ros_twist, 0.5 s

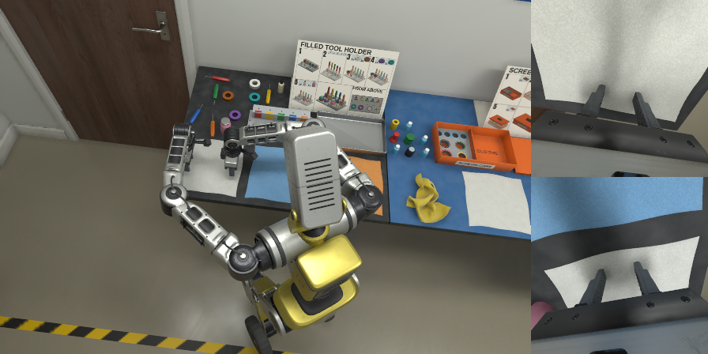R 487 44 13, 0 0 -100, -83 56 0, 50. L 587 193 13, 0 0 -100, -82 57 0, 50. Base. Camera -261 392 1387, 41 -28 -87, -48 -88 6

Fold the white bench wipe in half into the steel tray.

right_twist: {linear: {x: 0.000, y: 0.000, z: -0.001}, angular: {x: 0.00, y: 0.00, z: -0.02}}
right_gripper: {position: 0.044}
left_twist: {linear: {x: 0.000, y: 0.001, z: -0.002}, angular: {x: 0.00, y: 0.00, z: 0.00}}
left_gripper: {position: 0.044}
cmd_vel: {linear: {x: 0.000, y: 0.000}, angular: {z: 0.000}}
